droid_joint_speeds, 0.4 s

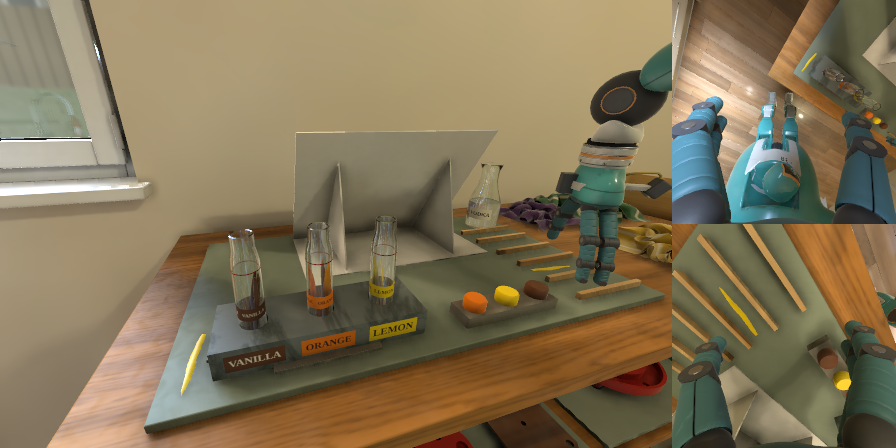R joints 92 128 -126 104 99 -51 -130, 174 -644 87, 2 -5 -100, -44 90 -5, 126, tips 0 -75 145, 12 74 147, -12 74 146. L joints 121 32 -67 71 -69 107 -19, 439 -22 428, 1 0 -100, 0 -100 0, 126, tips 0 75 145, 12 -74 147, -12 -74 147. Torso joints 481. Base. Head -46 21. Camera 173 -67 296, 65 -67 -36, -72 -70 0

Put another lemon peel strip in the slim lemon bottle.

[0.08, -0.11, -0.16, -0.29, 0.42, -0.10, -0.69, 0.00, 0.000, 0.000, 0.000, 0.000, 0.000, 0.000, 0.000, 0.000, 0.000, 0.00, 0.00, 0.00, 0.00, 0.00, 0.00, 0.00, 0.00, 0.000, 0.000, 0.000, 0.000, 0.000, 0.000, 0.000, 0.000, 0.000, 0.000, 0.000, 0.000, 0.000, 0.00, 0.00]
